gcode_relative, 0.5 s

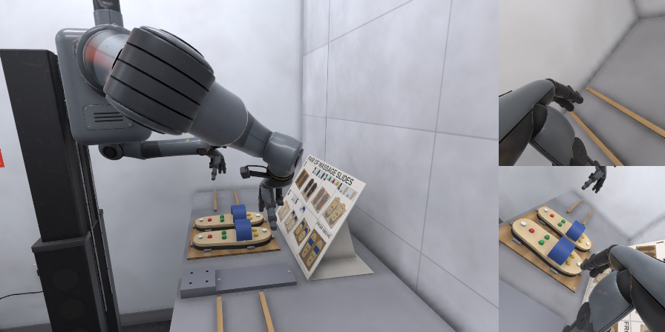R 406 -158 176, 0 1 -100, 16 99 1, 96, tips 17 -13 122, 29 106 124, 6 107 125, -13 40 67. L 359 401 158, -1 0 -100, -47 -88 0, 96, tips 16 13 122, 29 -106 123, 6 -107 125, -13 -40 67. Base. Camera 174 -812 479, 26 94 -23, 96 -27 -3

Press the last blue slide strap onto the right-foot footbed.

M2
